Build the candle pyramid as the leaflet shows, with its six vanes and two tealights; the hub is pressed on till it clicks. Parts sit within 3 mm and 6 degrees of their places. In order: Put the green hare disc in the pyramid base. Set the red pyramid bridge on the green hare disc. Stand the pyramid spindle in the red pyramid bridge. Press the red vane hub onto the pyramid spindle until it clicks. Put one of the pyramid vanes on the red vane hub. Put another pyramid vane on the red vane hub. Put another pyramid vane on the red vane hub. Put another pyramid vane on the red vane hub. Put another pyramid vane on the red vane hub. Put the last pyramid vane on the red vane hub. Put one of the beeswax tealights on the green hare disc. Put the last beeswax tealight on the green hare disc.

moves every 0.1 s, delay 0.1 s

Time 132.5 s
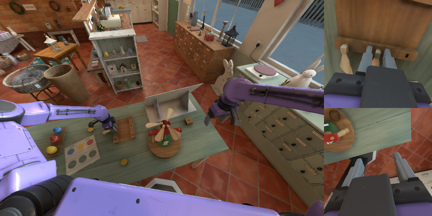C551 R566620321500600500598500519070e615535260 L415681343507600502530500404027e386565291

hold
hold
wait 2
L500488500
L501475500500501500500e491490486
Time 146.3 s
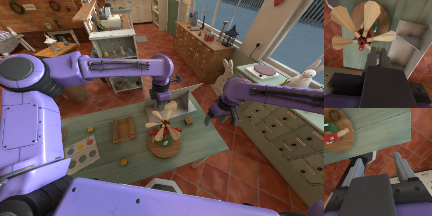C551 R566620321500600500598500519070e615535260 L501607333499600500472500596011e423544307

L508518497500508499500
L502510499
hold
L499500500501500500500
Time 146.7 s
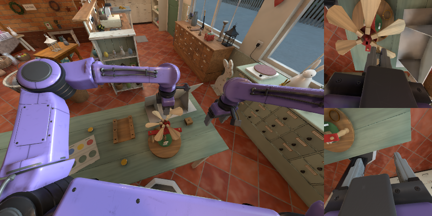C551 R566620321500600500598500519070e615535260 L506613332500600499488501599011e426548310

hold
hold
L504503491
L507506482
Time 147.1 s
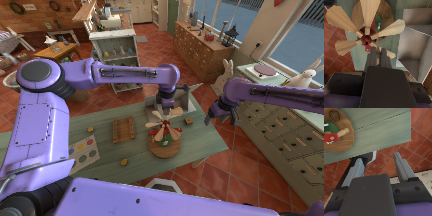C551 R566620321500600500598500519070e615535260 L506613332500600500488500599011e426548310

L508508478
L507508482499499500500
L505509489
L502511494
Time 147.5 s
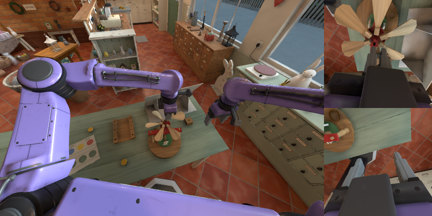C551 R566620321500600500598500519070e615535260 L509615326500600500488500599011e427547310

L501511498500500499500
L500509499
L500505500
hold
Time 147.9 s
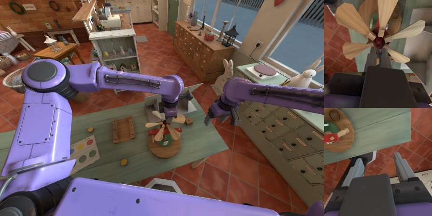C551 R566620321500600500598500519070e615535260 L510619324500600500488500599011e428548311

hold
hold
L500502499
L499504499e500505502
L499505499
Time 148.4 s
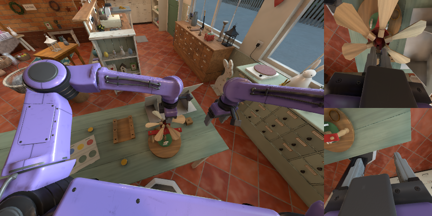C551 R566620321500600500598500519070e615535260 L510620324501600500488500599011e428549311

L500505500
hold
L500502500
hold
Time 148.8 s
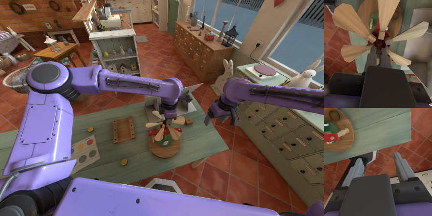C551 R566620321500600500598500519070e615535260 L510622324501600500488500599011e428550311

hold
L500502500
L500503500500500500510
L500503500500500500508
hold
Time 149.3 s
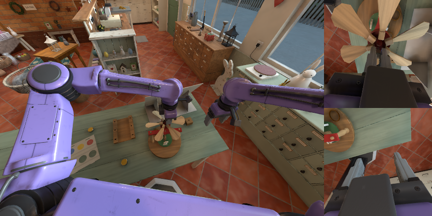C551 R566620321500600500598500519070e615535260 L510623324501600500488500599016e428551312

hold
L500499500
L500493500
L500486500
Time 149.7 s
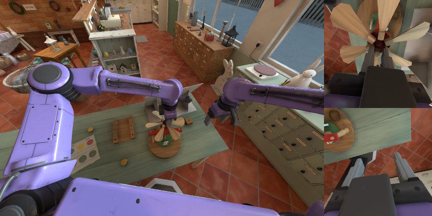C551 R566620321500600500598500519070e615535260 L510622324501600500488500599019e428550312

L500481500
L500480500
L500486499
hold
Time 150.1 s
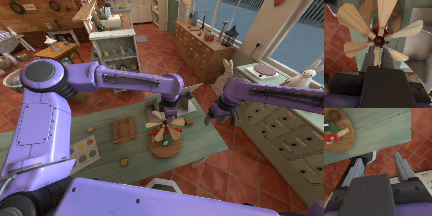C551 R566620321500600500598500519070e615535260 L510616324501600500488500599019e427548310

hold
hold
L498502500500494500500
L497503500500487501500
L495503499500483501500
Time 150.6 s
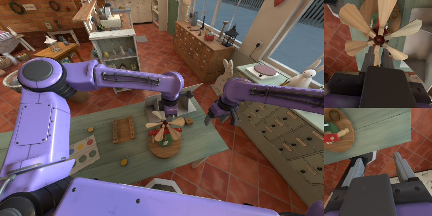C551 R566620321500600500598500519070e615535260 L509616324501600500486500599019e427547310

L496503499500482500500
L496504499500482500500e497498498
L496504500500483500500
L495505500500483500500
